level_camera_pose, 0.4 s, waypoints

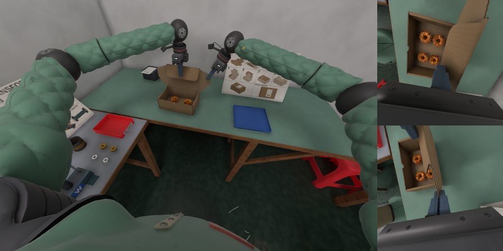R 117 365 703, -45 88 11, 31 4 95, 2. L -47 354 724, 0 100 0, 31 0 95, 0. Base. Camera 549, 0 75 66, 100 0 0
R529591426455588511531504595002 L488588431500600500531500595000 B500500500

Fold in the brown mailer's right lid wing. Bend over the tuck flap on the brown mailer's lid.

R529591425455588511531504595000 L487574428500600500532500595040 B500500499
